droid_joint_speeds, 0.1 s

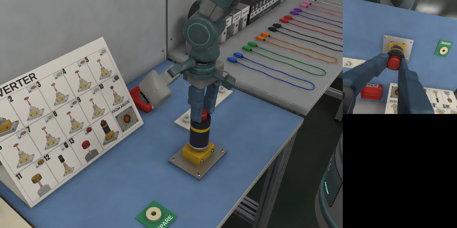R joints 5 37 118 0 24 21, 506 -46 170, 1 0 -100, 44 90 0, 28. Torso joints 337. Base. Camera 334 632 748, 26 -73 -64, -94 -34 1

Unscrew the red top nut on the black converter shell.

[0.01, -0.03, 0.10, 0.05, -0.06, -2.30, 0.81, 0.000, 0.000, 0.000, 0.00]
